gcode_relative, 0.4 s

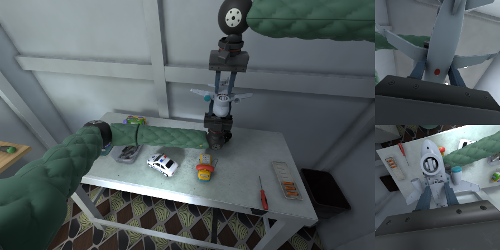R 645 -29 444, 3 0 -100, 0 100 0, 33. L 650 -28 397, 0 0 100, 0 100 0, 51. Base. Head 9 39. Camera 149 13 684, 76 13 -64, 16 -99 0

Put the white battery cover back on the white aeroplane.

T1 G91 G1 X-0.2 Y0.6 Z-3.1 A0.0 B0.0 C0.0 S30.0
T2 G91 G1 X0.4 Y0.1 Z-0.2 A0.0 B0.0 C0.0 S41.3
